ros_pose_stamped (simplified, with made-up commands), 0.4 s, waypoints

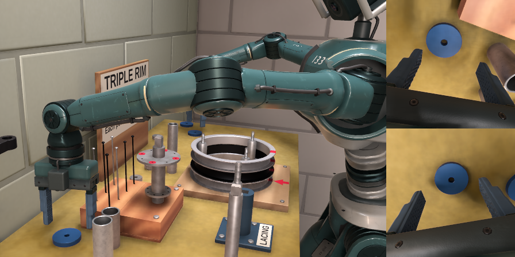R 525 -388 56, 0 0 -100, 77 -63 0, 79. L 574 422 55, -4 7 -100, -99 -12 3, 79. Base. Camera 176 1013 456, 24 -93 -29, -96 -26 4
right_pose: {position: {x: 0.5250, y: -0.3881, z: 0.0557}, orientation: {x: -0.904, y: -0.428, z: 0.001, w: 0.001}}
right_gripper: {position: 0.0786}
left_pose: {position: {x: 0.5739, y: 0.4220, z: 0.0552}, orientation: {x: -0.747, y: 0.663, z: 0.039, w: 0.015}}
left_gripper: {position: 0.0790}
base: {forward: 0.0000, left: 0.0000, turn_left: 0.000}

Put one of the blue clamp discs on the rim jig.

right_pose: {position: {x: 0.5267, y: -0.3889, z: 0.0155}, orientation: {x: -0.904, y: -0.428, z: 0.001, w: 0.000}}
left_pose: {position: {x: 0.5887, y: 0.4143, z: 0.0162}, orientation: {x: -0.747, y: 0.663, z: 0.039, w: 0.015}}
base: {forward: -0.0001, left: 0.0000, turn_left: 0.000}
